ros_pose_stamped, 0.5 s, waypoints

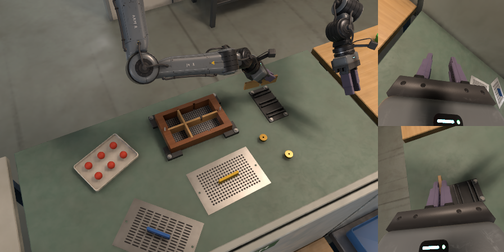R 331 184 112, 8 71 -70, 99 -11 0, 7. L 565 349 209, 77 -4 -64, 25 -90 35, 42. Base. Camera 994 -465 1087, -50 22 -84, 41 91 0
right_pose: {position: {x: 0.3306, y: 0.1843, z: 0.1120}, orientation: {x: -0.686, y: -0.614, z: -0.292, w: 0.260}}
right_gripper: {position: 0.0071}
left_pose: {position: {x: 0.5646, y: 0.3490, z: 0.2085}, orientation: {x: 0.885, y: 0.192, z: 0.409, w: 0.109}}
left_gripper: {position: 0.0418}
base: {forward: 0.0000, left: 0.0000, turn_left: 0.000}

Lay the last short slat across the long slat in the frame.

right_pose: {position: {x: 0.3546, y: 0.0642, z: 0.1125}, orientation: {x: -0.832, y: -0.395, z: -0.351, w: 0.168}}
right_gripper: {position: 0.0002}
left_pose: {position: {x: 0.5644, y: 0.3488, z: 0.2084}, orientation: {x: 0.885, y: 0.192, z: 0.409, w: 0.109}}
